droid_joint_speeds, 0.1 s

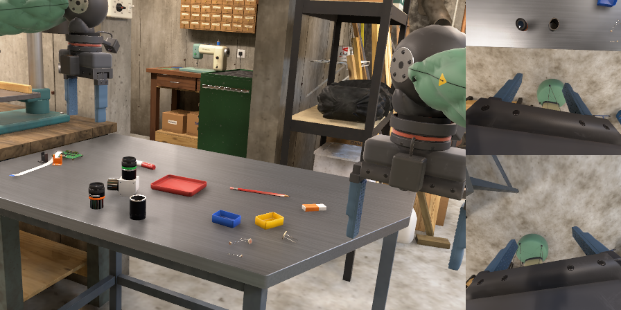R joints 91 63 -82 115 -86 97 -129, 692 -345 1031, 0 0 -100, 0 -100 0, 110. L joints 98 56 -85 108 97 -99 51, 736 300 1086, 0 0 -100, -3 -100 0, 81. Torso joints 617. Camera 155 -450 1260, 80 54 -26, 57 -82 7

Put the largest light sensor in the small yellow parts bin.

[0.00, 0.00, 0.00, 0.00, 0.00, 0.00, 0.00, 0.00, -0.11, -0.36, 0.00, -0.28, -0.11, 0.07, -0.50, 0.26, 0.000]
